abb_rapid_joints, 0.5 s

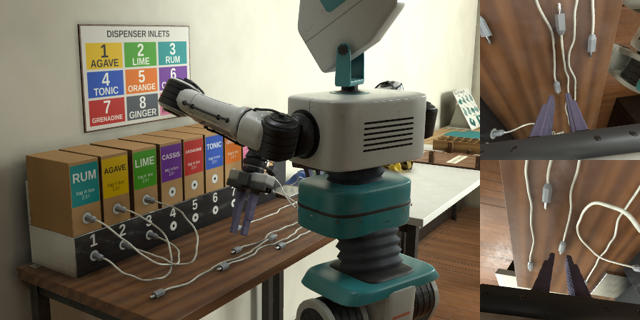R joints 99 37 -114 108 -106 88 -41, 470 -259 917, 16 -38 -91, 92 39 0, 25. L joints 107 23 -122 120 -78 84 20, 303 180 916, -15 38 -91, -93 -36 0, 25. Torso joints 397. Base. Camera -1018 1056 1451, 81 -54 -21, -56 -83 -1
T_ROB_R: MoveAbsJ [99.1,37.3,-114.4,107.5,-105.6,88.0,-41.3], vmax, fine, tool0;
T_ROB_R: g_MoveTo 24.5;
T_ROB_L: MoveAbsJ [106.8,22.6,-121.5,119.6,-78.2,83.6,20.5], vmax, fine, tool0;
T_ROB_L: g_MoveTo 24.5;
Set_torso [397.4];
Set_base [0.0,0.0,0.0];

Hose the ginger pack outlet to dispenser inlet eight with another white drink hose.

T_ROB_R: MoveAbsJ [93.6,34.8,-116.2,103.1,-109.2,84.8,-38.7], vmax, fine, tool0;
T_ROB_L: MoveAbsJ [101.2,20.9,-125.1,116.5,-84.1,80.3,21.3], vmax, fine, tool0;
